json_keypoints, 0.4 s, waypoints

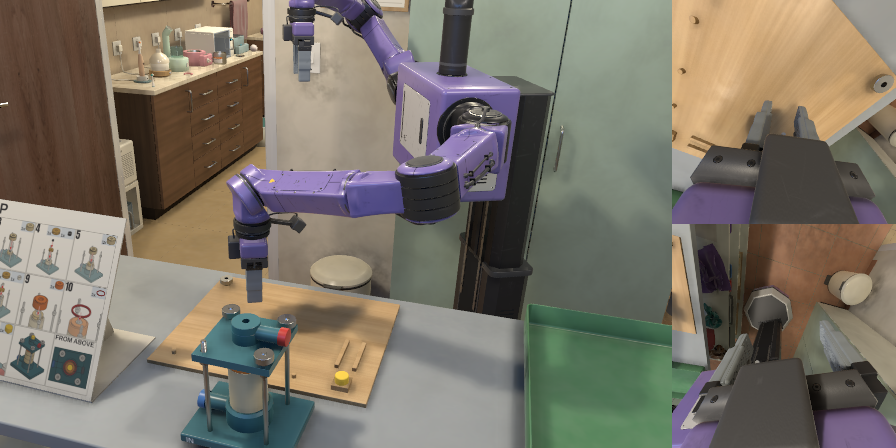R 360 -225 399, 0 0 -100, 0 -100 0, 94. L 514 272 72, 1 0 -100, 0 -100 0, 33. Base. Camera 552 1303 676, -17 -90 -41, -98 18 3
{"right": {"points": [360.0, -225.0, 518.7, 360.0, -168.0, 398.7, 360.0, -282.0, 398.6]}, "left": {"points": [513.3, 271.9, 191.7, 514.3, 245.7, 71.6, 514.3, 298.7, 71.7]}, "base": [0.0, 0.0, 0.000]}

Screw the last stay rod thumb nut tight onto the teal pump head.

{"right": {"points": [359.9, -224.7, 518.8, 359.9, -167.7, 398.8, 359.9, -281.7, 398.8]}, "left": {"points": [513.4, 272.0, 191.5, 514.4, 245.7, 71.5, 514.4, 298.8, 71.6]}, "base": [0.0, 0.0, -0.012]}
